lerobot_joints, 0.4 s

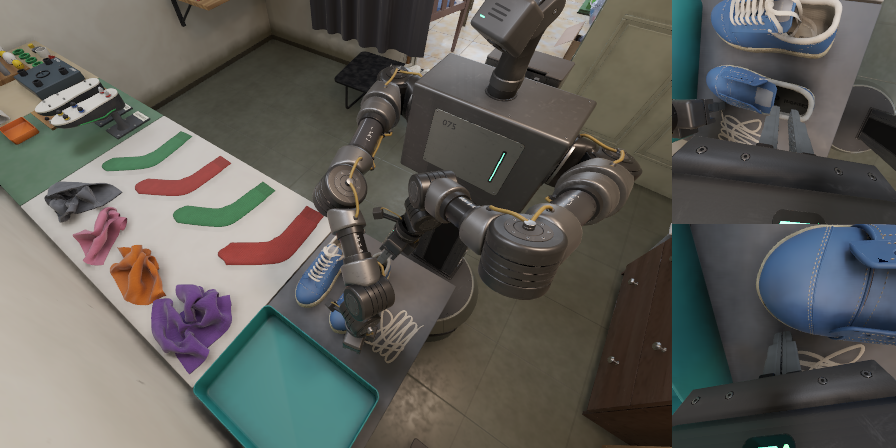R joints 89 -12 -119 55 -66 16 52, 577 17 18, 0 0 -100, -95 -31 0, 0. L joints 106 -5 -105 126 -67 -18 132, 384 -46 140, 27 -24 -93, -96 -7 -26, 14. Torso joints 719. Base. Camera 767 147 920, -41 -39 -83, -65 76 -4
{"right_j1.pos": 89.4, "right_j2.pos": -11.8, "right_j3.pos": -118.8, "right_j4.pos": 55.1, "right_j5.pos": -65.6, "right_j6.pos": 15.6, "right_j7.pos": 52.3, "right_grip.pos": 0, "left_j1.pos": 105.9, "left_j2.pos": -5.2, "left_j3.pos": -105.2, "left_j4.pos": 125.7, "left_j5.pos": -66.6, "left_j6.pos": -17.7, "left_j7.pos": 131.5, "left_grip.pos": 13, "t1.pos": 719.0, "forward.pos": 0.0, "left.pos": 0.0, "turn_left.pos": 0.0}

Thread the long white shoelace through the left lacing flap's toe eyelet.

{"right_j1.pos": 90.0, "right_j2.pos": -15.6, "right_j3.pos": -126.0, "right_j4.pos": 47.7, "right_j5.pos": -62.0, "right_j6.pos": 23.4, "right_j7.pos": 33.6, "right_grip.pos": 0, "left_j1.pos": 105.9, "left_j2.pos": -5.2, "left_j3.pos": -105.2, "left_j4.pos": 125.7, "left_j5.pos": -66.6, "left_j6.pos": -17.8, "left_j7.pos": 131.5, "left_grip.pos": 13, "t1.pos": 719.0, "forward.pos": 0.0, "left.pos": 0.0, "turn_left.pos": 0.0}
